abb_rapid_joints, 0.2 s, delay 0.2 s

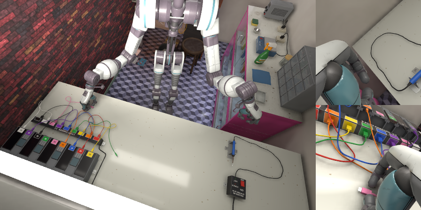R joints 0 18 34 109 18 -70 12, 487 -609 -1, 12 4 -99, 81 -58 7, 7, tips 24 38 133, 26 78 135, 9 54 92. L joints 30 18 9 111 -15 -111 39, 621 483 201, 0 1 -100, -50 -87 -1, 3, tips 24 -41 133, 27 -75 135, 9 -55 93. Torso joints 568. Base. Camera 1072 -109 1102, -50 2 -86, -4 100 5
T_ROB_R: MoveAbsJ [-0.2,17.8,33.6,108.7,18.4,-70.0,11.6], vmax, fine, tool0;
T_ROB_R: g_MoveTo 7.3;
T_ROB_R: Set_thumb [23.8,38.4,132.8];
T_ROB_R: Set_index [26.3,78.0,135.3];
T_ROB_R: Set_middle [8.7,54.1,92.4];
T_ROB_L: MoveAbsJ [30.1,18.4,9.0,111.2,-14.7,-110.5,38.7], vmax, fine, tool0;
T_ROB_L: g_MoveTo 2.8;
T_ROB_L: Set_thumb [24.3,-41.5,132.9];
T_ROB_L: Set_index [26.8,-74.6,135.4];
T_ROB_L: Set_middle [8.8,-54.7,92.8];
Set_torso [567.9];
Set_base [0.0,0.0,0.0];

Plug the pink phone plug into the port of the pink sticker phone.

T_ROB_R: MoveAbsJ [-0.4,17.6,33.6,108.5,18.4,-69.5,11.5], vmax, fine, tool0;
T_ROB_R: g_MoveTo 6.0;
T_ROB_R: Set_thumb [24.0,39.3,133.2];
T_ROB_R: Set_index [26.3,76.0,135.3];
T_ROB_R: Set_middle [8.8,54.5,92.0];
T_ROB_L: MoveAbsJ [30.2,18.4,8.9,111.1,-14.8,-110.6,38.7], vmax, fine, tool0;
T_ROB_L: g_MoveTo 2.6;
T_ROB_L: Set_thumb [24.3,-41.9,133.6];
T_ROB_L: Set_index [26.6,-74.8,135.9];
T_ROB_L: Set_middle [8.8,-54.7,93.6];
Set_base [0.1,0.0,0.0];
